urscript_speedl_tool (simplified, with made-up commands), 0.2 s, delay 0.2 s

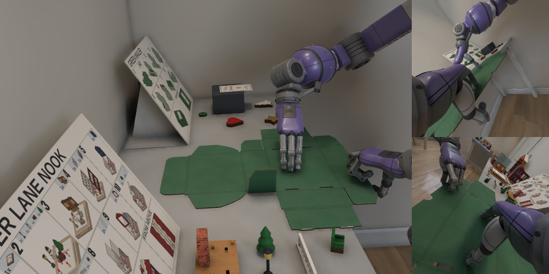R 195 478 924, -2 100 -2, -13 -2 -99, 96, tips 15 -11 123, 21 106 124, 4 108 125, -13 107 122. L 333 503 818, -30 89 34, 58 45 -68, 28, tips 16 -17 107, 16 -76 108, 6 -44 74, -10 -40 66. Base. Camera 1273, -3 40 92, 100 7 0

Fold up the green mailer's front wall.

right: speedl(in_tool([0.000, 0.000, 0.000, 0.00, 0.00, 0.00]), a=5)
right: rq_move(20)
right: set_thumb([0.000, 0.000, 0.000])
right: set_index([0.000, 0.000, 0.000])
right: set_middle([-0.004, -0.007, 0.004])
right: set_ring([0.000, 0.000, 0.000])
left: speedl(in_tool([-0.044, -0.074, -0.084, -0.53, -0.02, -0.04]), a=5)
left: rq_move(182)
left: set_thumb([0.000, 0.000, 0.000])
left: set_index([0.000, 0.000, 0.000])
left: set_middle([0.000, 0.000, 0.000])
left: set_ring([0.000, 0.000, 0.000])
set_base([0.000, 0.000, 0.00])
